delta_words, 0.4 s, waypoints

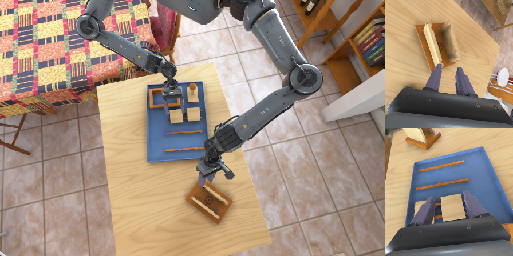R -89 992 404, 11 67 -73, -99 5 -10, 68. L 53 903 59, -14 85 -51, -83 -39 -41, 34. Base. Camera 1079, 0 95 30, 100 0 0

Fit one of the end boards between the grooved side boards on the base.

R right 1 down 2 away 8 tipaway 0 open 12 L left 8 up 22 away 20 tipnear 2 cw 13 tipleft 12 B500500500
